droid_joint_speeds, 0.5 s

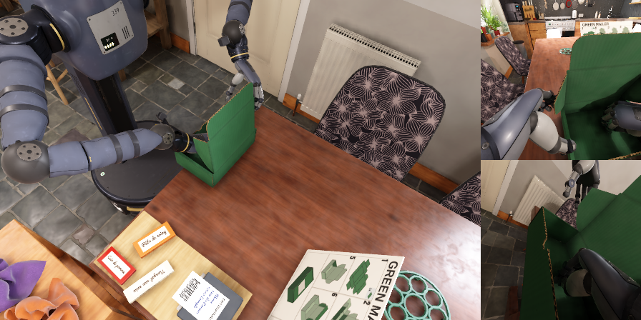R joints 79 38 -109 109 39 -26 38, 492 -18 765, 16 13 -98, 48 86 20, 0, tips 13 49 121, 21 44 123, 5 52 125, -12 50 121, -27 53 110. L joints 85 64 -99 127 44 -44 102, 495 142 888, 6 -57 -82, -99 -13 2, 77, tips 15 -2 124, 19 -96 125, 4 -92 125, -13 -92 122, -27 -93 108. Torso joints 610. Base. Camera 864 -444 1612, -28 47 -84, 81 59 6

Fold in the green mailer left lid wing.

[0.00, 0.00, 0.00, 0.00, 0.00, 0.00, 0.00, 1.00, 0.000, 0.000, 0.000, 0.000, 0.000, 0.000, 0.000, 0.000, 0.000, 0.000, 0.000, 0.000, 0.000, 0.000, 0.000, -0.12, -0.64, 0.14, -0.10, -0.37, -0.85, 0.85, 0.24, 0.000, 0.000, 0.000, 0.003, 0.007, 0.002, 0.000, 0.000, 0.000, 0.000, 0.000, 0.000, 0.000, 0.000, 0.000, -0.001, 0.000, 0.000, 0.000]
